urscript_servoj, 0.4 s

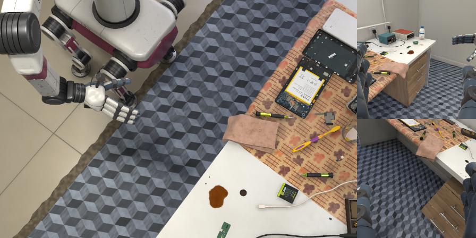R joints 118 51 -18 110 -91 63 67, 441 -376 159, 70 59 -41, 71 -63 32, 126, tips 0 -75 145, 23 74 147, 0 74 147, -23 74 147. L joints 118 24 7 128 -72 73 70, 462 80 302, 52 -85 -7, -85 -52 -6, 126, tips 0 76 145, 23 -74 147, 0 -74 147, -23 -74 147. Torso joints 277. Camera 937 -771 1689, -20 27 -94, 80 60 -1
servoj([2.0568, 0.8826, -0.3144, 1.9158, -1.5909, 1.0917, 1.1622]) # right
rq_move(0) # right
set_thumb([0.000, -0.075, 0.145]) # right
set_index([0.023, 0.074, 0.147]) # right
set_middle([0.000, 0.074, 0.147]) # right
set_ring([-0.023, 0.074, 0.147]) # right
servoj([2.0656, 0.4154, 0.1175, 2.2427, -1.2555, 1.2753, 1.2213]) # left
rq_move(0) # left
set_thumb([0.000, 0.076, 0.145]) # left
set_index([0.023, -0.074, 0.147]) # left
set_middle([0.000, -0.074, 0.147]) # left
set_ring([-0.023, -0.074, 0.147]) # left
set_torso([0.277])

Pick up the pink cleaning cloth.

servoj([1.9208, 0.6996, 0.0966, 1.6198, -1.5680, 0.5377, 1.3227]) # right
servoj([2.0720, 0.4164, 0.1164, 2.2460, -1.2567, 1.2739, 1.2231]) # left
set_torso([0.275])
